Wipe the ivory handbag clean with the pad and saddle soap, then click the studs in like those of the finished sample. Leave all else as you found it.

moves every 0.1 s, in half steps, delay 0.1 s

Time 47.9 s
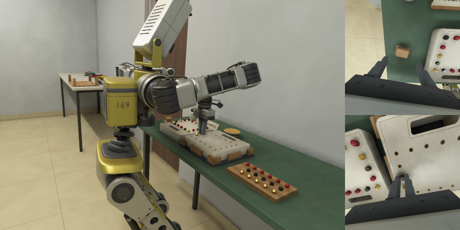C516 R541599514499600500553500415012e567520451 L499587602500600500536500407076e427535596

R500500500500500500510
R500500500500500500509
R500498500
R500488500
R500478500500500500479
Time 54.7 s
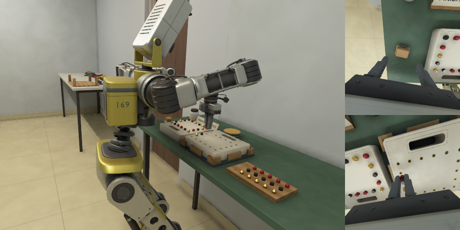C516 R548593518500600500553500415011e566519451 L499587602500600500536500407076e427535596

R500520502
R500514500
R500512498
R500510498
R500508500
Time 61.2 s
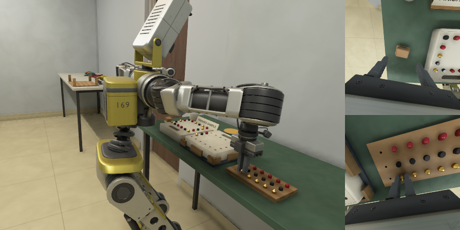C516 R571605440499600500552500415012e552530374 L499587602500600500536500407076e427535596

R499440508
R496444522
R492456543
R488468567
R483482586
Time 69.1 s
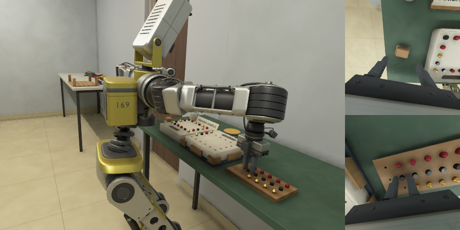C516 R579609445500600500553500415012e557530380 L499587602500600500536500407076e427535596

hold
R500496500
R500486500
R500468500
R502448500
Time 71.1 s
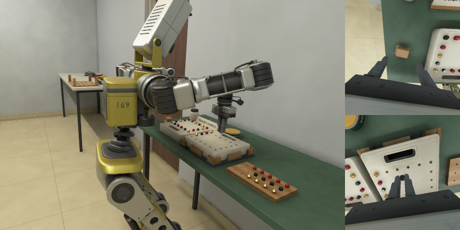C516 R561591507500600500552500415012e570518438 L499587602500600500536500407076e427535596

R488506547
R493512529
R497520516
R499524506
R500520502
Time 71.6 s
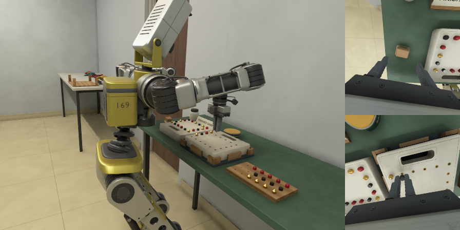C516 R559595515500600500553500415012e569521446 L499587602500600500536500407076e427535596

R500514500
R500510500
R500510500
R500510500
R500508498
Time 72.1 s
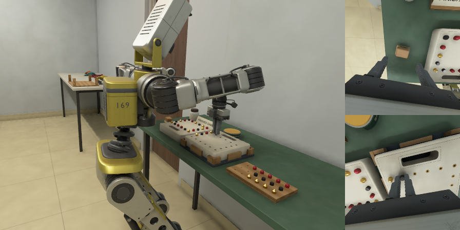C516 R559598515500600500552500415012e569523446 L499587602500600500536500407076e427535596

hold
hold
R500500500500500500510
R500500500500500500509
hold
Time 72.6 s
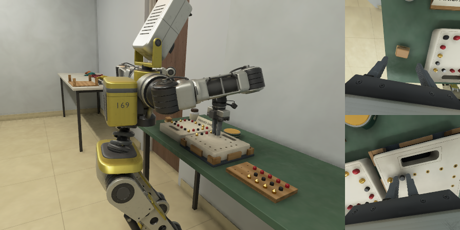C516 R559599515500600500552500415021e569523446 L499587602500600500536500407076e427535596

hold
R500498500
R500488500
R500478500500500500479
R500482500
R500496500
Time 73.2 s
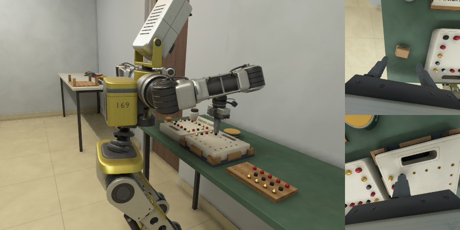C516 R559596515500600500552500415000e569522446 L499587602500600500536500407076e427535596

R500512500
R500524500
R500528500
R500532500
R500534500
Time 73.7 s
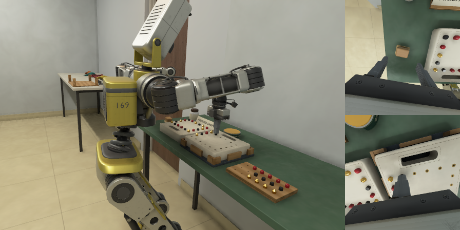C516 R559597515500600501552500415000e569523446 L498586601500600500536500407076e427535596

hold
hold
R500504500
R500478498500498502523
R506466487
R511470472
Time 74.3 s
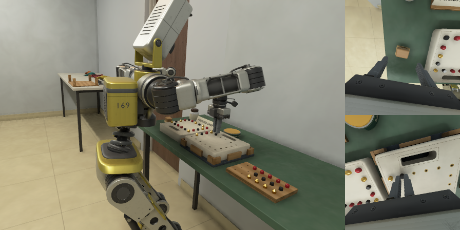C516 R559594514499600500553500415023e569521444 L499587602500600500536500407076e427535596

R521484449e507480448
R531492428
R536496413
R539500403
R542500400
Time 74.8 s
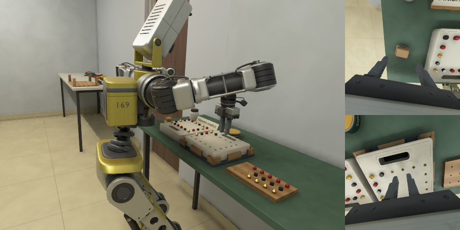C516 R568592495500600501553501415023e571519424 L499587602500600500536500407076e427535596

R543500398
R542500400e482500405
R540500399
R540500399
R542502400
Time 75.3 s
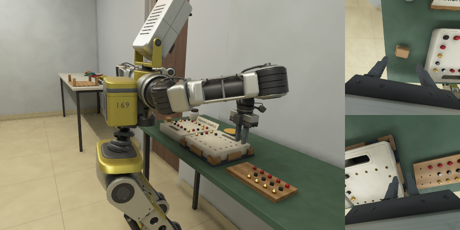C516 R579591468499600501553501415023e566521398 L499587602500600500536500407076e427535596

R538510411
R529518426
R522534447e484514467
R516548464
R507554483
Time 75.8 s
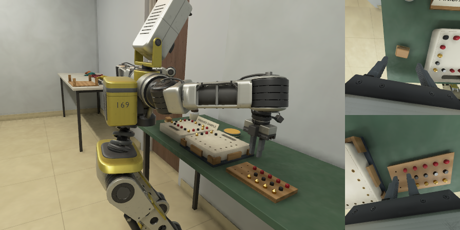C516 R586598450499600500553501415023e560525385 L499587602500600500536500407076e427535596

R501554494
R500544500
R500534502
R500520500
hold
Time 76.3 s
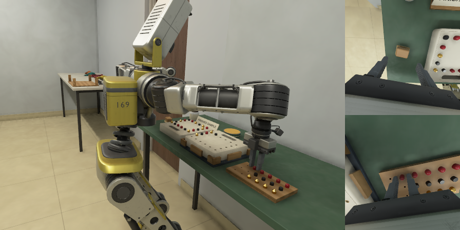C516 R586609449499600500553500415023e561530386 L499587602500600500536500407076e427535596

R500500500
hold
R500500500500500500477
hold
R500500500
hold
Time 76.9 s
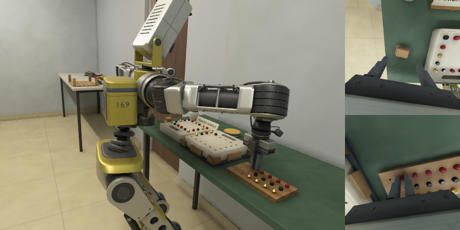C516 R586609449499600500553500415011e561530386 L499587602500600500536500407076e427535596

R500498500
R500490500
R500478500
R500458500
R500442502
R496440513e497472504
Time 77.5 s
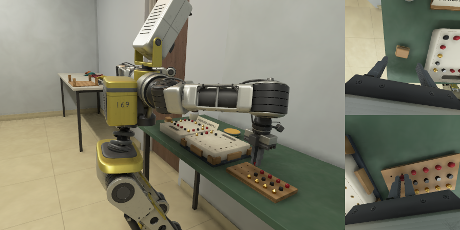C516 R586600450500600500553500415011e560527385 L499587602500600500536500407076e427535596

R491448527
R484462546
R477474563
R470488578
R466496587
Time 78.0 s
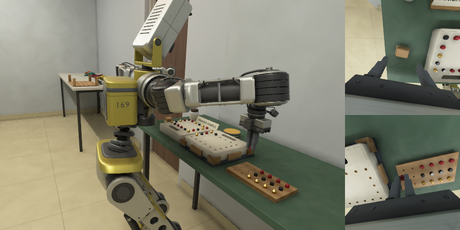C516 R581591463500600500553500415011e565521394 L499587602500600500536500407076e427535596

R464500589e526484580
R466500589
R466500589
R466500589
R464500587
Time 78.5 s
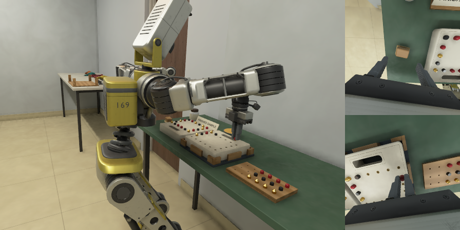C516 R572591487499600500553500415011e570519417 L499587602500600500536500407076e427535596

R465500585
R470500578e498494579
R474500565
R482504546
R489510530
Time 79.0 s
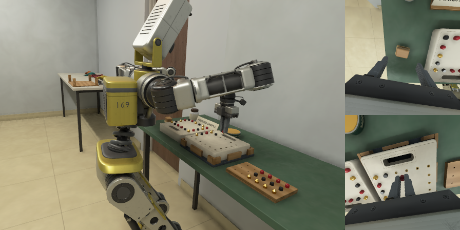C516 R564592505499600500553500415011e570519435 L499587602500600500536500407076e427535596

R495518517
R496522509
R499522504
R500516500
R500512500
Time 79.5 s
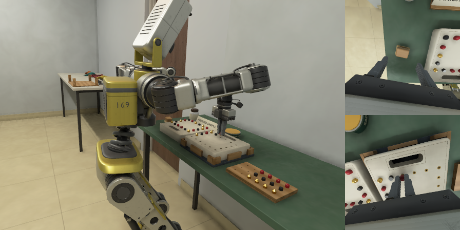C516 R563596508499600500553500415011e570522438 L499587602500600500536500407076e427535596

R500510500
R500508500
R500508500
hold
hold
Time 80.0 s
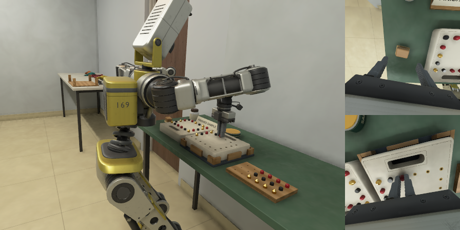C516 R563599508499600500553500415011e571523439 L499587602500600500536500407076e427535596

hold
R500500500500500500510
hold
hold
hold
R500492500
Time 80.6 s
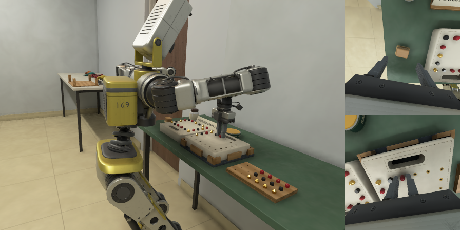C516 R563599508499600500553500415021e571523439 L499587602500600500536500407076e427535596

R500478500
R500474500500500500479
R500484500
hold
hold
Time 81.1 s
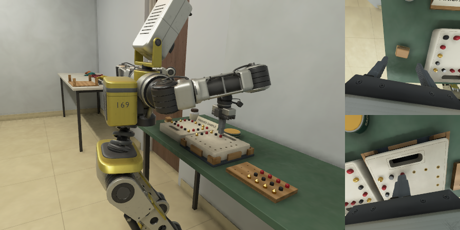C516 R563595508499600500553500415000e570521438 L499587602500600500536500407076e427535596

R500508500
R500520500
R500528500
R500530500
R500536498
hold
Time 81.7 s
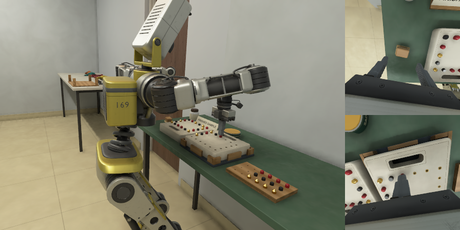C516 R563597508500600501553501415000e570522438 L498586602500600500536500407076e427535596

hold
R500508498
R501484496498500502523
R506474487
R511472470
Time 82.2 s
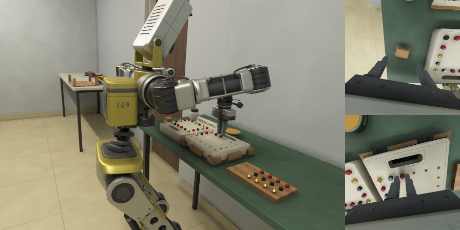C516 R564594507500600500553500415023e570521437 L499587602500600500536500407076e427535596

R522484447e502482443
R529492428
R536496413
R539498403
R542500400
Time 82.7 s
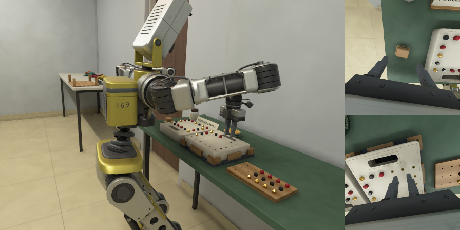C516 R572592487500600500553500415023e570519417 L499587602500600500536500407076e427535596

R542500400e482506405
R542500400e476504408
R542502400e471510412
R543502398e466512417
R540502399
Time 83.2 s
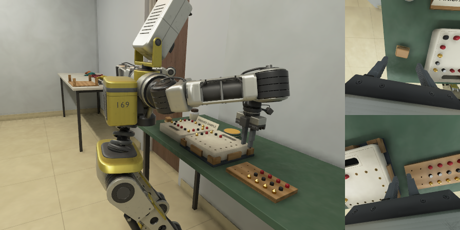C516 R583592460499600500553501415023e564522392 L499587602500600500536500407076e427535596

R536508411
R531518426
R524534447
R515548464
R507554483
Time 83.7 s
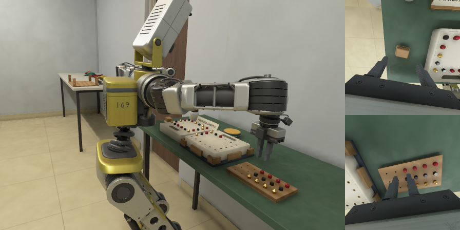C516 R591598443499600500553500415023e557527381 L499587602500600500536500407076e427535596

R503552494
R500544500
R500534502e506502509
R500520502e505500507
hold
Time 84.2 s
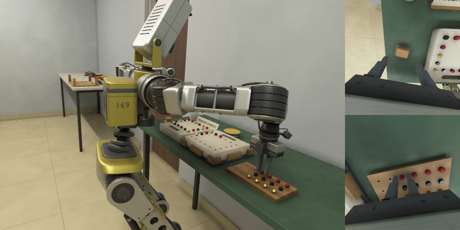C516 R591609442499600500553500415023e559530382 L499587602500600500536500407076e427535596

hold
hold
R500500500500500500477
hold
hold
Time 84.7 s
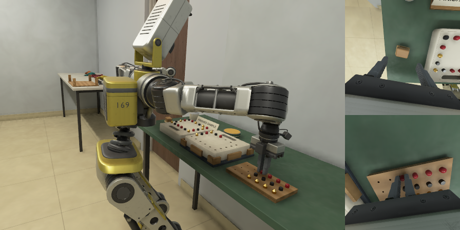C516 R591609442500600500553500415011e559530382 L499587602500600500536500407076e427535596

hold
R500498500
R500490500
R500478500
R500458500
R500442502
R496440511
